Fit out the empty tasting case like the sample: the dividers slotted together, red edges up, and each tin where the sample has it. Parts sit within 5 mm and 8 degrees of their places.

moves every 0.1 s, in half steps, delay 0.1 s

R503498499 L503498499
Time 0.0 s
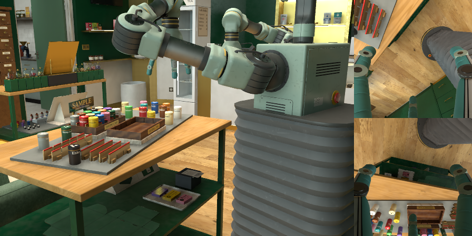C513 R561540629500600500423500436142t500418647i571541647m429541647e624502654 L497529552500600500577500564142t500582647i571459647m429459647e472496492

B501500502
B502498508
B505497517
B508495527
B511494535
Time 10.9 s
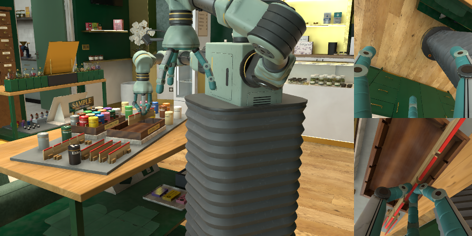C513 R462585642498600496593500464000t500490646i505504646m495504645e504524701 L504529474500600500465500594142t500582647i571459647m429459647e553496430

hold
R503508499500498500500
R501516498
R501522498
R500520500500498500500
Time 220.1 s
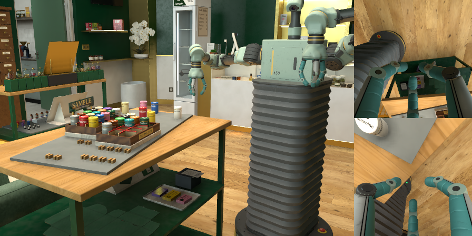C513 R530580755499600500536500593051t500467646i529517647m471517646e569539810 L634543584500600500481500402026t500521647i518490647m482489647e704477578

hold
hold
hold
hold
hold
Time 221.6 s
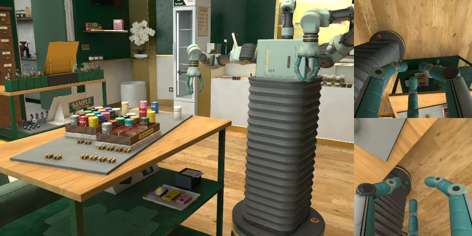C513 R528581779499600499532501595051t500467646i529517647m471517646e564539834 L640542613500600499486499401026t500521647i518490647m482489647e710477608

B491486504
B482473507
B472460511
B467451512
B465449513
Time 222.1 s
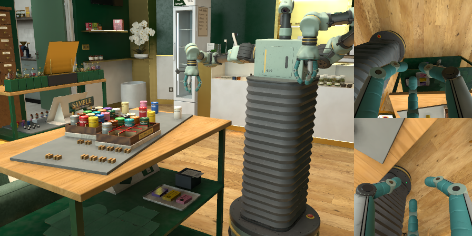C513 R524579782499600502530499596051t500467646i529517647m471517646e559539844 L640545619500600502489502401026t500521647i518490647m482489647e709477622

B469453512
B475463510
B485477506
B494490503
B498490503
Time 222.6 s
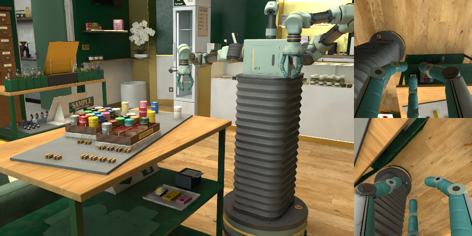C513 R514581806500600500526501596051t500467646i529517647m471517646e547539864 L635543648500600500492500400026t500521647i518490647m482489647e706478647

B497478506
B494462510
B493451512
B492446513
B492448512
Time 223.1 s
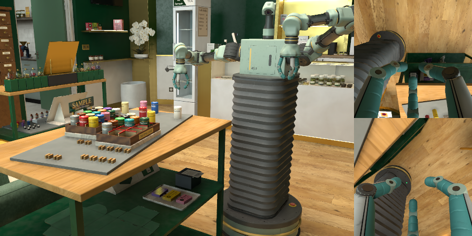C513 R505579810499600501524500597051t500467646i529517647m471517646e536540871 L630544654500600501495501400026t500521647i518490647m482489647e699476658

B493457511
B496472508
B499488504
R513490492
hold
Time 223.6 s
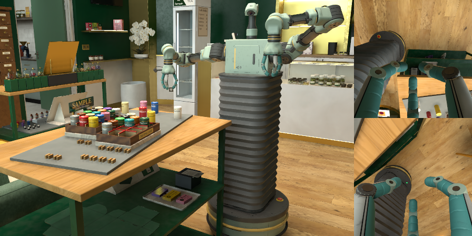C513 R488581820500600500521500598051t500467646i529517647m471517646e518539880 L619543668500600500498500400026t500521647i518490647m482489647e690478673

hold
hold
hold
hold
hold
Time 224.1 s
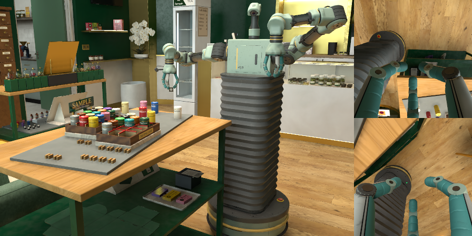C513 R490580819499600500521500598051t500467646i529517647m471517646e519539881 L620543667500600500498500400026t500521647i518490647m482489647e690477673

hold
hold
hold
hold
hold
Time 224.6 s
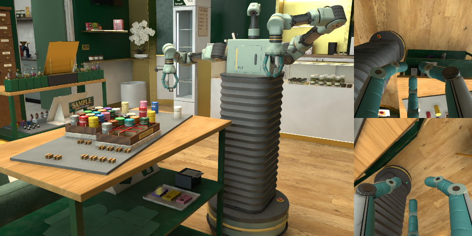C513 R490580819499600500521500598051t500467646i529517647m471517646e519539881 L620543667500600500498500400026t500521647i518490647m482489647e690477673

R492498493
R476498482500502500500e473480485
R449496461500504500500
R424496442500506500500
R400498424500508500500
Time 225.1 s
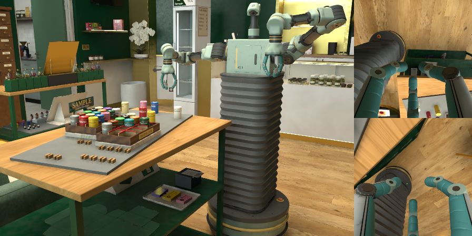C513 R486580817499600500522500598051t500467646i529517647m471517646e516537878 L620543667500600500498500400026t500521647i518490647m482489647e689477673

R385498411500510500500
R376498407500510500500
R374496406499512502500 L504498501
R374494406499510502500
R376494407499512502500
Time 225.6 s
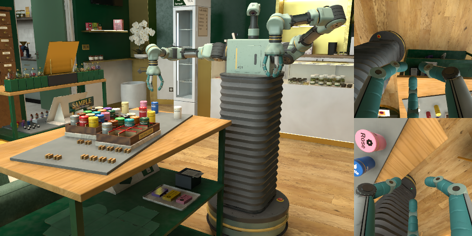C513 R462581799501600501528499596051t500467646i529517647m471517646e496527860 L619543667500600500498500400026t500521647i518490647m482489647e689477673

R376496407499510502500e434442362
R376504407499510502500e444448352
R383520413499510504500
R395534421499510504500
R422544440
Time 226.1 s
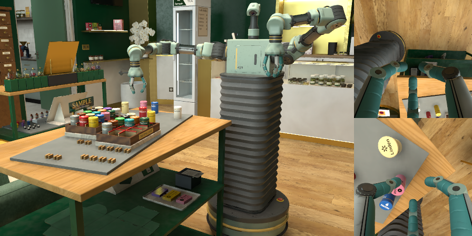C513 R436581779501600501536499593051t500467646i529517647m471517646e483516831 L620543667500600500498500400026t500521647i518490647m482489647e690477673

R448538458497504501500
R474524481
hold
R500500500
hold
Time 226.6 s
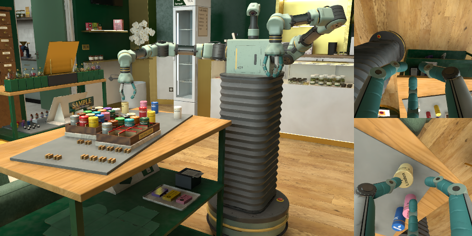C513 R425589770500600500539500592051t500467646i529517647m471517646e480518813 L619543667500600500498500400026t500521647i518490647m482489647e690477673

hold
R501498490
R498500480500498500500
R494506471
R495510469500498500500
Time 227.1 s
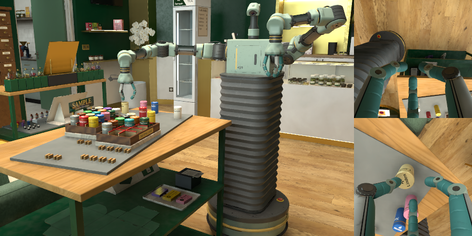C513 R424589768500600500539500592051t500467646i529517647m471517646e480518811 L620543667500600500498500400026t500521647i518490647m482489647e690477673

R499510477
R501506490
R503510499
R503518503
R504526501
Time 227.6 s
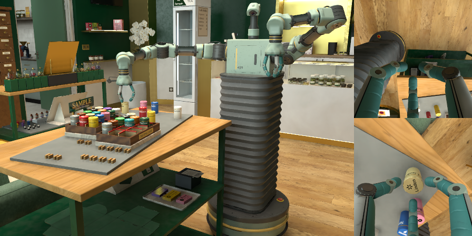C513 R423592764500600500538500593051t500467646i529517647m471517646e480520806 L620543667500600500498500400026t500521647i518490647m482489647e690477673

R504526501
hold
R504506501
hold
hold
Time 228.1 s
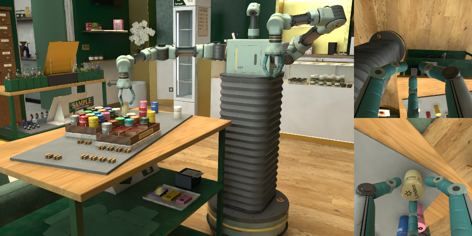C513 R423596764500600500538500593051t500467646i529517647m471517646e479522805 L619543667500600500498500400026t500521647i518490647m482489647e690477673

R504496501
Rt500504500i496498500m503498500
Ri495498500m504498500
Rt500504500i495498500m504498500
Rt500504500i495497500m504498500
Rt500504500i495497500m504498500
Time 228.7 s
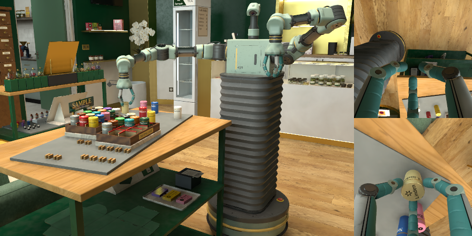C513 R423597764500600500538500593043t500470646i525515647m474515646e479523805 L620543667500600500498500400026t500521647i518490647m482489647e690477673

Rt500501500i498499499m501499500
Rt500506498i492495496m508495497
Rt500511495i485491492m515491493
Rt500515494i481489491m519489491
R504486501
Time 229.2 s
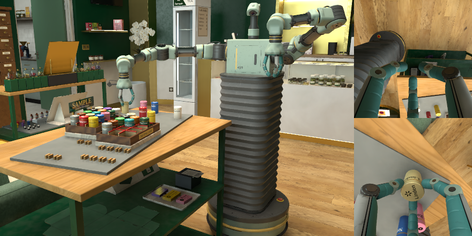C513 R423597764500600500538500593038t500472646i523513646m476514646e479523805 L620543667500600500498500400026t500521647i518490647m482489647e690477673

R504472501
R502446501
R504424501
R504406501
R504396501
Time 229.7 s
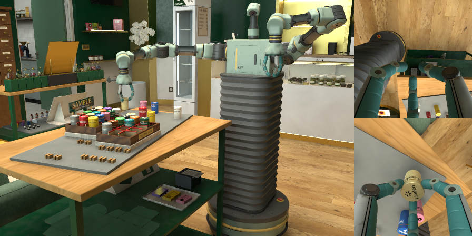C513 R423590764500600500538500593038t500473646i522513646m477514646e480519806 L619543667500600500498500400026t500521647i518490647m482489647e690477673

R504396501
R504402501
R504422499
R504444501
hold
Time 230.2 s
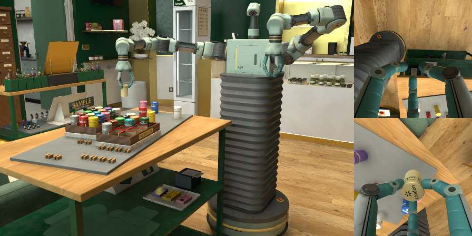C513 R423569764500600500538500593037t500473646i522513646m477514646e480510806 L620543667500600500498500400026t500521647i518490647m482489647e690477673

R504484501
hold
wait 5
R506496502
hold
Ri483489492
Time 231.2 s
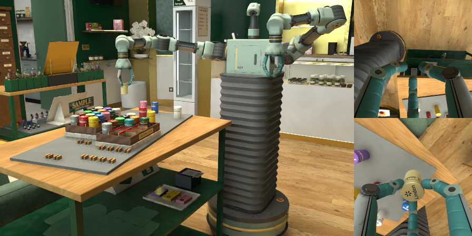C513 R423567764500600500538500593037t500473646i522513646m477514646e481508806 L620543667500600500498500400026t500521647i518490647m482489647e690477673

hold
hold
R504496499 B500504498
B502517493
B504532486
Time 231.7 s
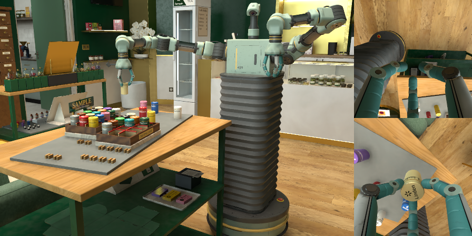C513 R423567764500600500538500593037t500473646i523513646m477514646e481508806 L619543667500600500498500400026t500521647i518490647m482489647e690477673

B505541481
B504539483
B503526489
B503514495
B506515496
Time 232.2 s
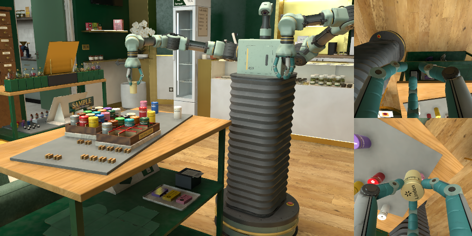C513 R438565761499600500542500591037t500473646i523513646m477514646e495508802 L629544654499600501493501400026t500521647i518490647m482489647e697477659

B512527493
B518542490
B522551489
B522554489
B520549490
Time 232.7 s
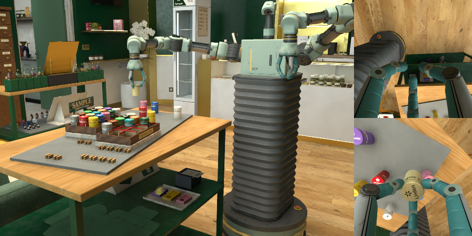C513 R444567753500600500545500589037t500473646i523513646m477514646e504508792 L632543640500600500490500401026t500521647i518490647m482489647e703478643

B515537492
B509520495
B506507497
B511507497
B522516496
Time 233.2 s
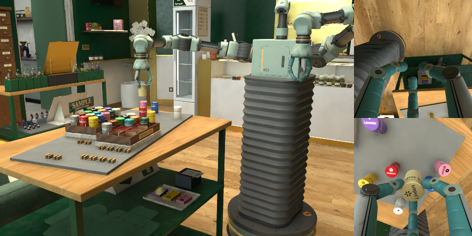C513 R451567744500600500547500588037t500473646i523513646m477514646e513508780 L637543628500600500487500401026t500521647i518490647m482489647e707476627

B534527494
B543535493
B549540492
B551542491
B549539491
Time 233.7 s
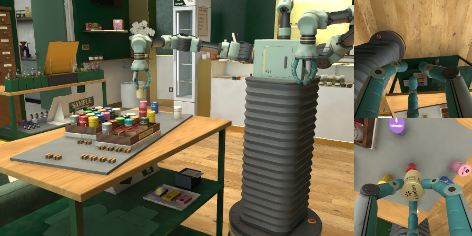C513 R451566722500600500549500587037t500473646i523513646m477514646e513508761 L634544602500600501486501401026t500521647i518490647m482489647e705478604

B543534491
B535527493
Rt500515494i484490493m517489492 B524520495
B513510498
B508504498
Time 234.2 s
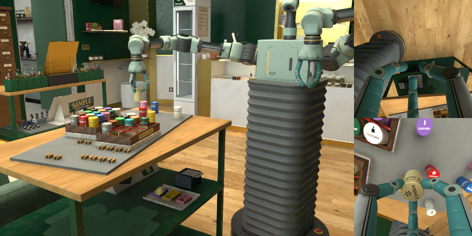C513 R450567706500600500551500586038t500473646i523513646m477514646e513508741 L630544580500600501483501401026t500521647i518490647m482489647e701477578

B514503497
B526506493
B537509491
B545511489
B547511489
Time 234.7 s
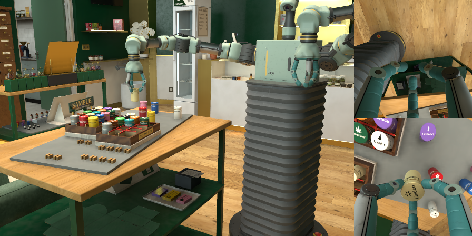C513 R445567701500600499553501585038t500473646i523513646m477514646e509508732 L622543573500600500481500402026t500521647i518490647m482489647e693477568

B543510489
B534508491
B522506494
B511502497
B509502497
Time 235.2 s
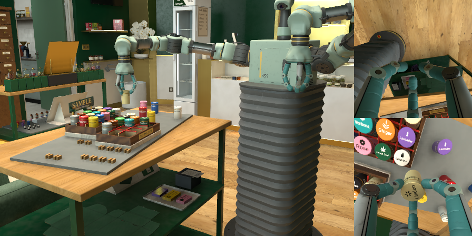C513 R436567690500600500555500583038t500473646i523513646m477514646e501508721 L609544556500600501478501402026t500521647i518490647m482489647e681477549

B518504493
B531508489
B540509487
B541510487
B536508488
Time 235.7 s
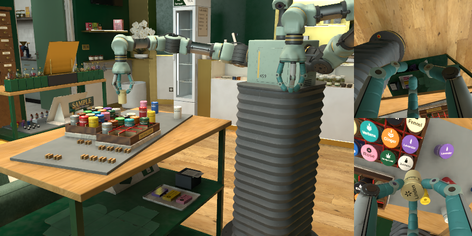C513 R430567686500600500558500582038t500473646i523513646m477514646e496508713 L599543547500600500475500403026t500521647i518490647m482489647e670477538

B525506491
B513503496
B509502497
B516504494
B530507489
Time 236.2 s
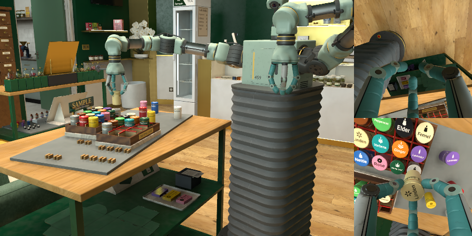C513 R425566683500600499560501580038t500473646i523513646m477514646e492508710 L592542540500600500473500404026t500521647i518490647m482489647e662477528

B539510487
B543510486
B538509488
B528506491
B513503496
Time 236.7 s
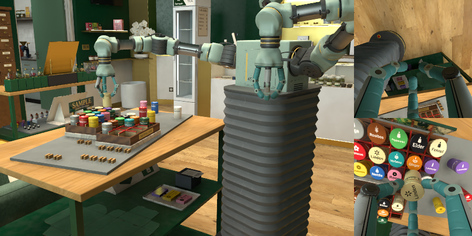C513 R414568672501600501563499578038t500473646i523513646m477514646e483508697 L573545522501600501469502405026t500521647i518490647m482489647e645477511

hold
hold
hold
hold
hold
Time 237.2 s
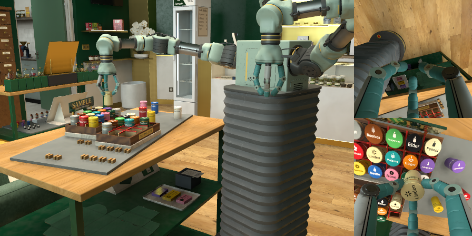C513 R416566676500600499563501577038t500473646i523513646m477514646e482508698 L575542525500600500468499405026t500521647i518490647m482489647e643477509

hold
hold
hold
hold
hold
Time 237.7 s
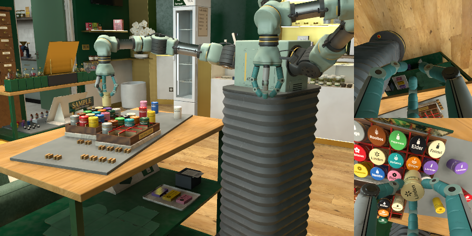C513 R414567674500600500563500577038t500473646i523513646m477514646e482508697 L574543523500600500468500405026t500521647i518490647m482489647e643477508

Rm517488491
hold
R506498495500504500500
R511498491500512500500
R517498478500526500500
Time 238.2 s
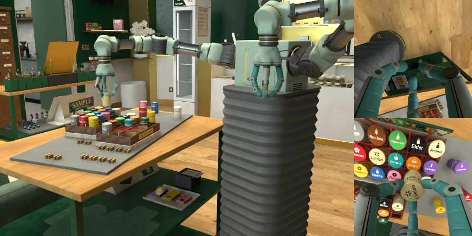C513 R414567674500600500564500577037t500473646i523513646m477513646e482508697 L573543523500600500468500405026t500521647i518490647m482489647e642477508

R526498456500544500500 L506496502
R536498432500564500500
R543498409500584500500
R549496398500596500500
R553496393500602500500
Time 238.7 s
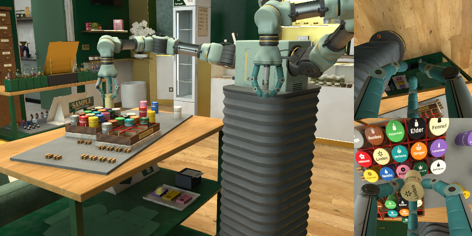C513 R420568662500600500589500546037t500473646i523513646m477513646e482508698 L574543524500600500468500405026t500521647i518490647m482489647e643477508

R555496393500604500500
R555496393500606500500
R552496395500606500500
R553496393498606499500
R550498394498606499500
